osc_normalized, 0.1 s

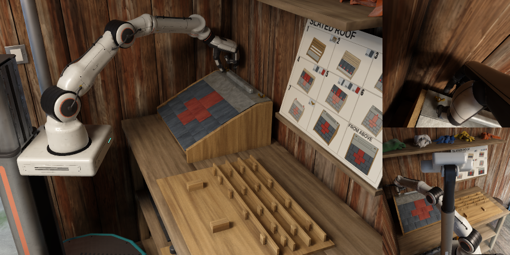R 679 617 238, 11 14 -98, 96 23 14, 22, tips 22 36 176, 22 98 178, 9 61 105, -14 57 93, -30 55 84. Base. Camera 689 -1356 928, -9 88 -46, 100 8 -4

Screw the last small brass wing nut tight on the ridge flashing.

[0.004, -0.002, 0.005, 0.064, -0.007, -0.104, 0.67, 0.000, 0.000, 0.000, 0.000, 0.000, 0.000, 0.000, 0.000, 0.000, 0.000, 0.000, 0.000, 0.000, 0.000, 0.000, 0.000, 0.000, 0.000]
